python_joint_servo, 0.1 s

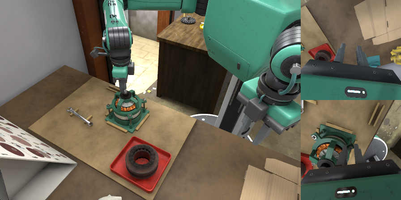R joints 90 30 -90 103 90 -91 -78, 554 -82 917, 0 -1 -100, -48 -88 1, 17. L joints 112 75 -88 128 109 -105 55, 406 352 1061, -1 0 -100, 0 100 0, 30. Torso joints 566. Base. Camera 754 502 1446, -35 -63 -69, -89 46 2
right.servo_j([1.568, 0.520, -1.564, 1.806, 1.566, -1.581, -1.359])
right.gripper.move(0.017)
left.servo_j([1.950, 1.311, -1.534, 2.226, 1.904, -1.830, 0.961])
left.gripper.move(0.030)
torso.move(0.566)
base.move(0.000, 0.000, 0.000)

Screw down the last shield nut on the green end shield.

right.servo_j([1.565, 0.520, -1.560, 1.807, 1.562, -1.584, -1.847])
